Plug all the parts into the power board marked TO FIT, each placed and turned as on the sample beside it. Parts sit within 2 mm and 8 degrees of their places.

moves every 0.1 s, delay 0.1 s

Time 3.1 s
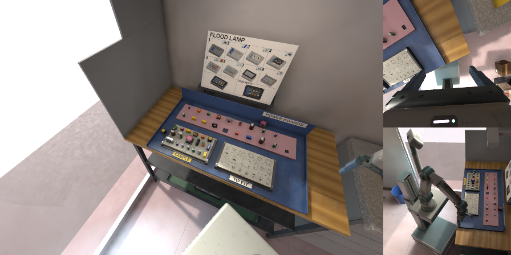C551 R634619292501600500569500427110e571520246 E547551

hold
B496500500
B485500500
B470500500
B456500500
B445500500
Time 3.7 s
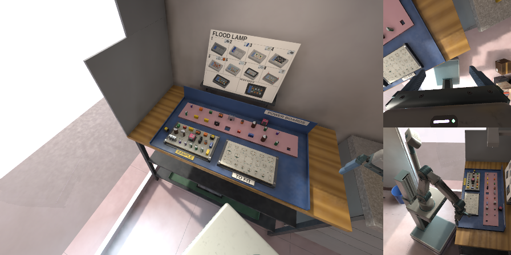C551 R634619292500600500569500427110e573520247 E547551

B439500500
B437500501
B439500501
B446500501
B457500500
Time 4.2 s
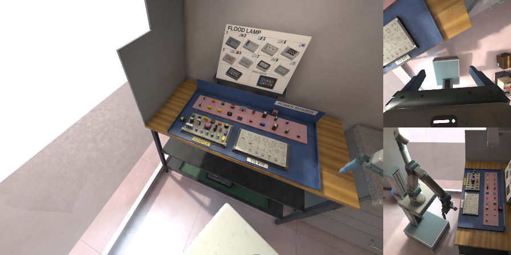C551 R635619292501600500569500427110e574520248 E547551

B470500500
B485500500
B497500503
B502500510
B501500521
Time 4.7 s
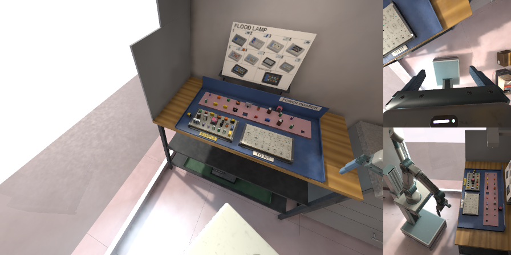C551 R634619292501600500569500427110e571520246 E547551

B500500532
B500500541
R500500501 B500500548
B499500555
B499500562
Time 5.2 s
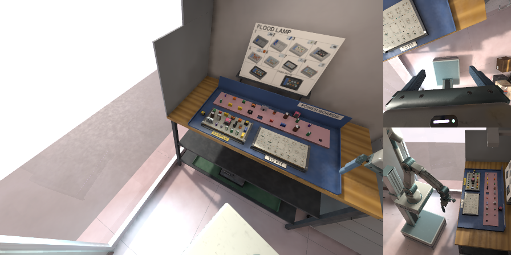C551 R634619292501600500569500427110e572520245 E547551

R499500500 B500500569
B500500575
R500500501 B500500580
B500500584
B500500586
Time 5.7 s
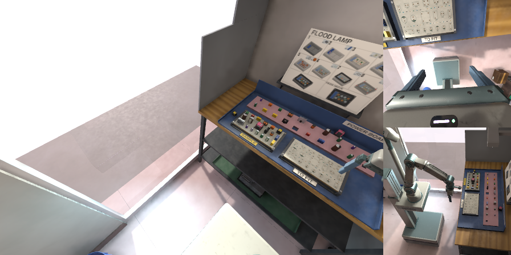C551 R634619292501600500569500427110e572520245 E547551

B500500588
R499500500 B500500588
B500500588
B500500586
B500500584
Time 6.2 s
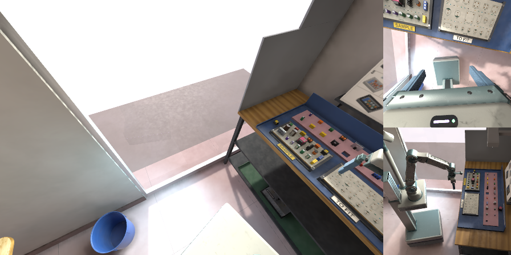C551 R634619292501600500569500427110e572520245 E547551

B500500580
B500500575
B500500568
B500500562
R501500499 B500500555
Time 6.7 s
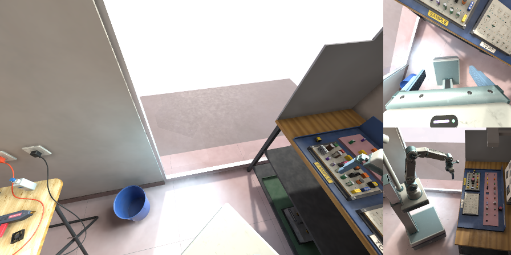C551 R634619292501600500569500427110e572520245 E547551

B500500547
B500500538
B500500529
B500500520
B500500510
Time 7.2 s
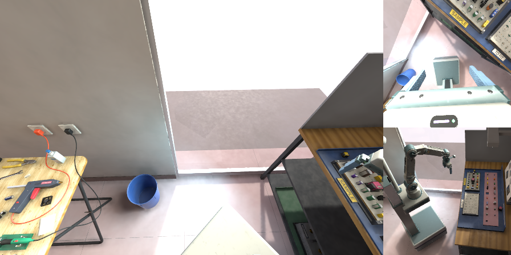C551 R634619292501600500569500427110e571520246 E547551

R501500499 B503500499
B510500486
B519499472
R502501500 B529499457
B539498446
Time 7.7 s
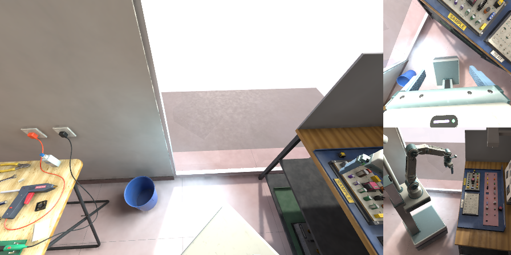C551 R635619292501600500569500427110e570520246 E547551

B547497437
B552496428
R501500499 B555496423
B558496421
B559495421
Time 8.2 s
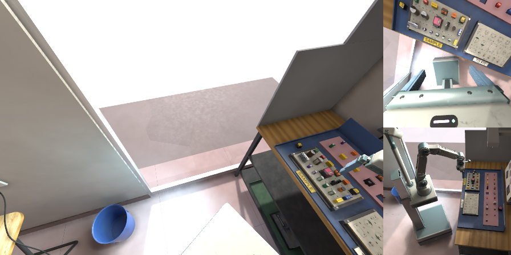C551 R635619291501600500569500427110e569520245 E547551

B558495422
B554496426
B549497435
B543497443
B535498452
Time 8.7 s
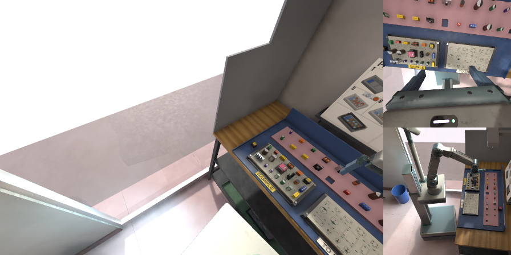C551 R635619291501600500569500427110e569520245 E547551

R500500500 B526498465
R499499500 B516499480
hold
R498499501
hold
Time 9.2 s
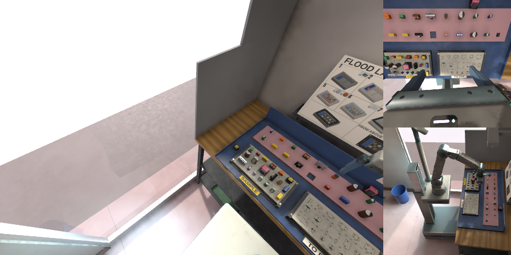C551 R635619291500600500569500427110e571520246 E547551

hold
R501501500
hold
hold
hold
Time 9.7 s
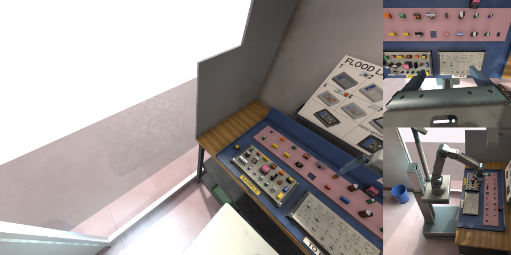C551 R634619292501600500569500427110e571520246 E547551

hold
hold
E497500
E482500
E454500
E420500
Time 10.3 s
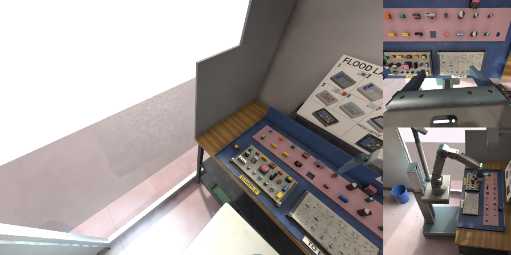C551 R634619294501600500570500428110e571520247 E546551

E388500
E363500
E351500
E350500
E364500
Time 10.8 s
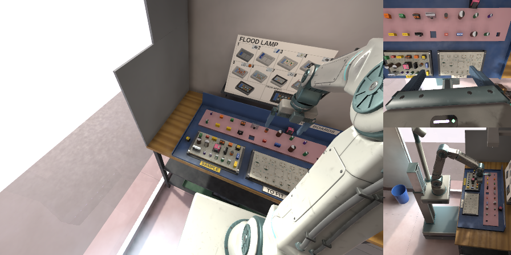C551 R582619354500600500597500475110e553520282 E515551

E389500
E424500
hold
hold
hold
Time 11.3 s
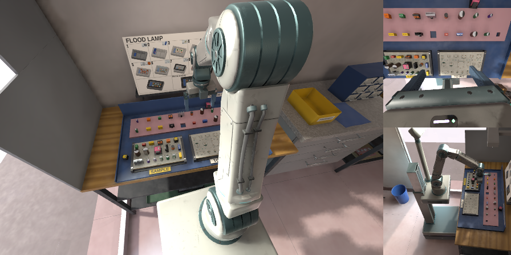C551 R506619379500600501596500530110e519520302 E483551

hold
hold
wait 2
R499507506
R497515514500501500460
R492528531500504500460
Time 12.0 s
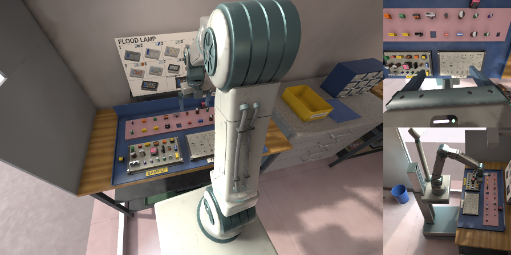C551 R503619380500600501595500532110e517520304 E482551

R489538545500505500460
R488548550499505500460
R490554543500505500464
R494556527
R497555512
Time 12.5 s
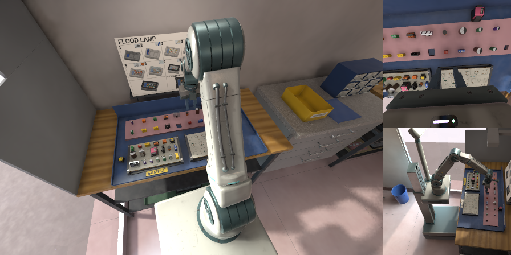C551 R498639399500600499597500524030e510532327 E482551

R499550503
R500544500500500500500
R501533499
R501522499
R500510500
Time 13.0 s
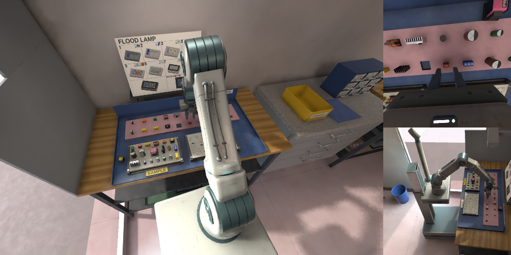C551 R497663402500600500597500523030e506544341 E482551

hold
R500500500
hold
hold
hold
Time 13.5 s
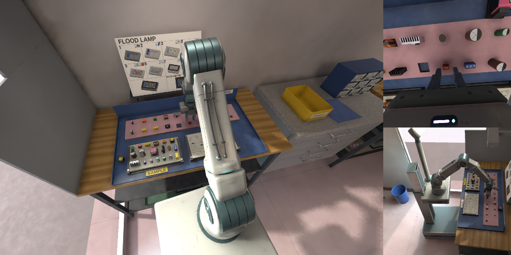C551 R497666402500600500597500523030e506545342 E482551

R499501500
R498502500
R498504500
R499507499
R499511499
R500514500
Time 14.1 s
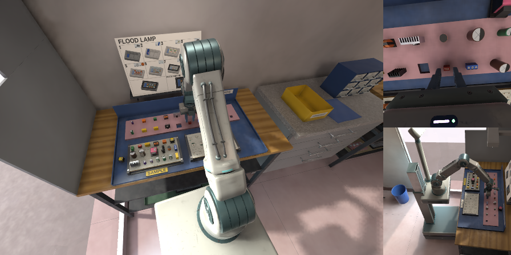C551 R496668402500600500597500523030e505546343 E482551

R500512500
R501509500
hold
R500501500
hold
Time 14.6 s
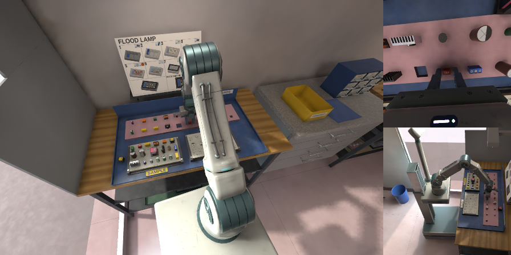C551 R496673402500600500597500523030e505549345 E482551

R500500500500500500471
hold
hold
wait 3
R500492500
R500484499
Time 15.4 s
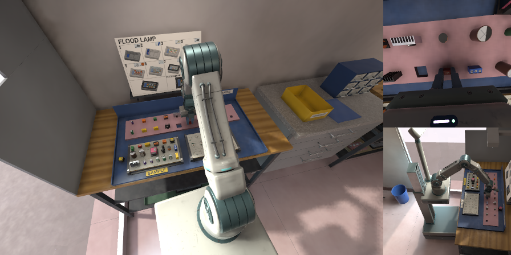C551 R496673402500600500597500523017e505549345 E482551

R502475493
R505473483
R511477465
R517486450
R519499446
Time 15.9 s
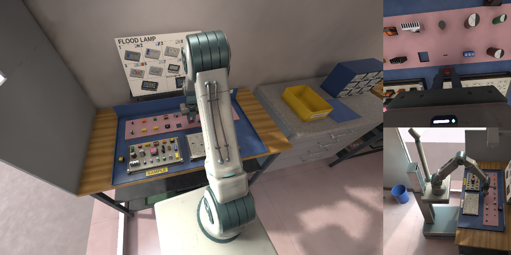C551 R499662392500600500597500523017e507539336 E482551

R518508452
R512513469499501500500
R506512485
R502508496500500500500
hold
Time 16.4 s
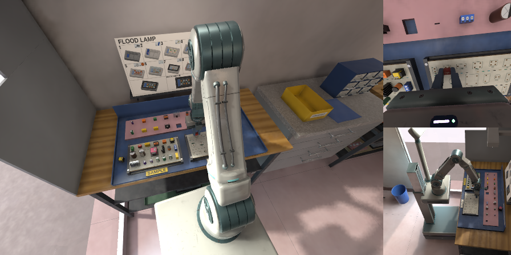C551 R506666375500600500597500523017e511533329 E482551

hold
hold
R501502500
R501504500
R501506500
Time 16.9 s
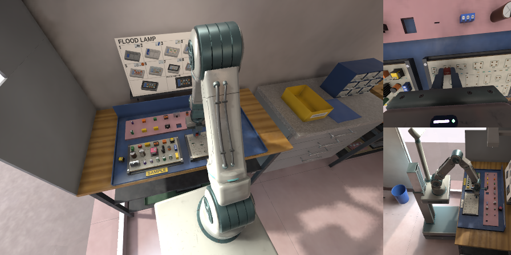C551 R506666375500600500597500523017e511533329 E482551

R500506501
R500506500
R500506500
R500508500
R500510500
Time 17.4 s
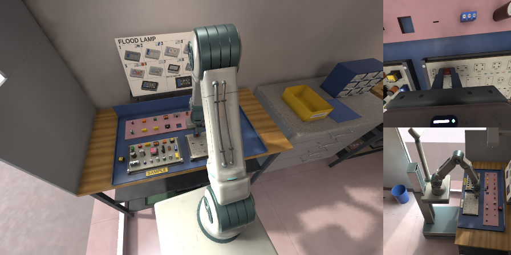C551 R506669376500600500597500523017e511535332 E482551

R501510500
R501507500
R501504500
R501500500
hold
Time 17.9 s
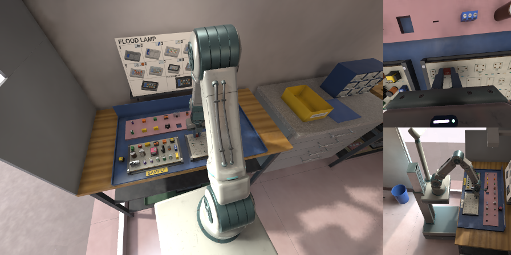C551 R506669376500600500597500523017e511535332 E482551

hold
R501499500500500500510
R501499500500500500506
R500499500
R499494500
